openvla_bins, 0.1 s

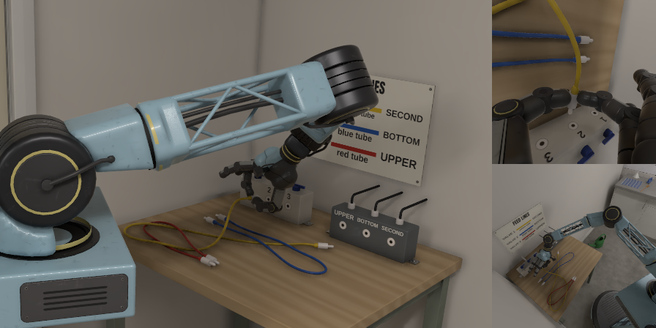R 14 92 1727, -53 63 56, -53 -77 36, 6, tips 0 -16 157, 30 95 176, 0 14 159, -30 95 176. Base. Camera 629, 6 -96 -27

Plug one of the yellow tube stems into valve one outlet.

121 127 136 134 126 133 0 128 128 128 128 128 128 128 128 128 128 128 128 128 128 128
